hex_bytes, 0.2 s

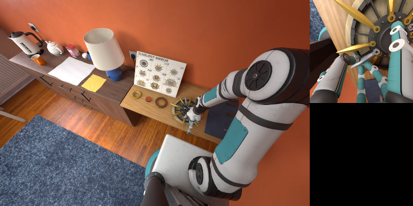R 271 777 304, 0 100 -1, 100 0 -1, 15, tips 0 -15 147, 101 -33 139, 10 12 146, -10 13 147, -102 -33 138. Base. Camera 830, 0 87 50, 100 0 0

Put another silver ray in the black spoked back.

8028048437FF7FC815FE6800800800800800800800800800800800800800800800800800800
